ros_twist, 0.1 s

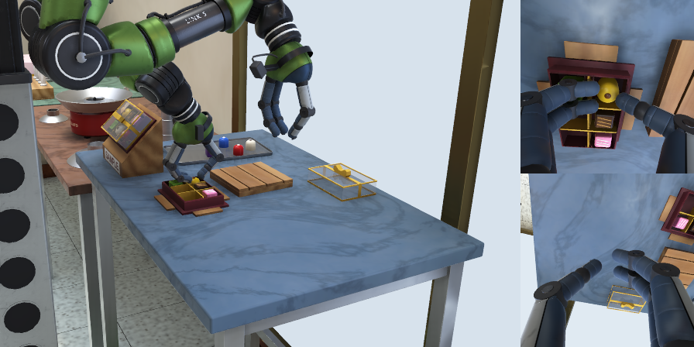R 342 -270 202, 0 0 -100, -34 94 0, 12, tips 0 -15 145, 12 14 147, -12 14 147. L 270 -8 26, 0 0 -100, 100 0 0, 17, tips 0 18 129, 12 -17 131, -12 -16 131. Base. Camera -205 -1165 490, 46 82 -34, 88 -48 2

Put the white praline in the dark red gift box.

right_twist: {linear: {x: 0.000, y: 0.000, z: 0.000}, angular: {x: 0.00, y: 0.00, z: 0.00}}
right_gripper: {position: 0.012}
right_thumb: {thumb_x: 0.000, thumb_y: 0.000, thumb_z: 0.000}
right_index: {index_x: 0.000, index_y: 0.000, index_z: 0.000}
right_middle: {middle_x: 0.000, middle_y: 0.000, middle_z: 0.000}
left_twist: {linear: {x: 0.068, y: 0.059, z: 0.082}, angular: {x: 0.00, y: 0.00, z: 0.39}}
left_gripper: {position: 0.018}
left_thumb: {thumb_x: 0.000, thumb_y: 0.000, thumb_z: 0.000}
left_index: {index_x: 0.000, index_y: 0.000, index_z: 0.000}
left_middle: {middle_x: 0.000, middle_y: 0.000, middle_z: 0.000}
cmd_vel: {linear: {x: 0.000, y: 0.000}, angular: {z: 0.00}}
